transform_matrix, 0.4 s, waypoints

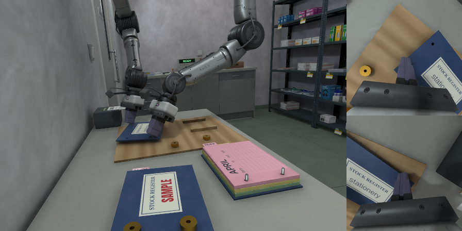R 8 -215 891, 20 -24 -95, -77 -64 0, 0. L 198 -115 895, 32 -48 -82, -83 -56 0, 0. Base. Camera 877 -81 1119, -97 5 -25, 7 99 -7
right matrix: 0.608 -0.767 0.204 0.008 -0.727 -0.641 -0.245 -0.215 0.319 0.001 -0.948 0.891; gripper: 0.000
left matrix: 0.457 -0.831 0.316 0.198 -0.682 -0.556 -0.476 -0.115 0.571 0.003 -0.821 0.895; gripper: 0.000
base: 0.000 0.000 0.000

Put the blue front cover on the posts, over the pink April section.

right matrix: 0.677 -0.686 0.268 0.015 -0.651 -0.728 -0.217 -0.213 0.344 -0.027 -0.939 0.906
left matrix: 0.518 -0.777 0.358 0.192 -0.628 -0.629 -0.458 -0.113 0.581 0.012 -0.814 0.910
